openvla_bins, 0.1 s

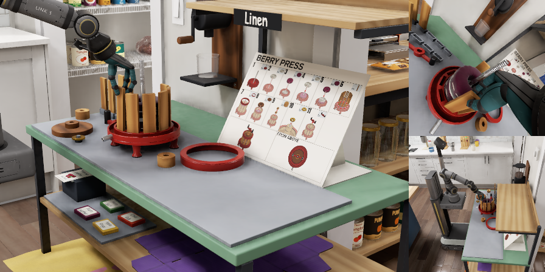R -229 -125 1644, -3 96 29, 84 -13 52, 7, tips 13 27 105, 18 45 106, 3 48 105. Base. Camera 558, 0 -95 -30

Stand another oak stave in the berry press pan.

127 129 129 128 128 128 0 128 128 128 128 128 128 128 128 128 128 128 128
